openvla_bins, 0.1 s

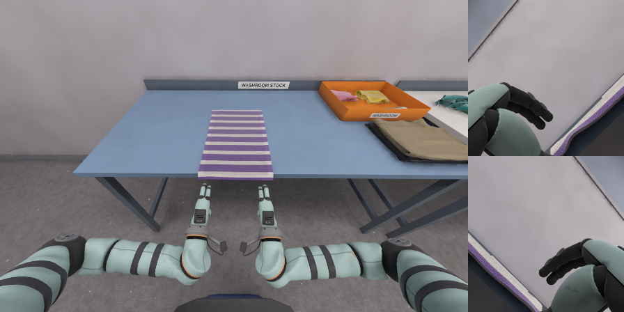R 94 138 544, 2 -28 96, 2 -96 -28, 45, tips 12 10 104, 18 68 105, 4 68 105. L -89 135 546, 2 -28 96, -1 96 28, 44, tips 13 -11 104, 17 -67 105, 3 -67 106. Base. Head 0 34. Camera 1296, 0 -69 -72

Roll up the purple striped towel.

128 128 127 128 128 128 142 128 128 128 128 128 128 128 128 128 128 128 127 128 128 128 141 128 128 128 128 128 128 128 128 128 133 128 128 128 128
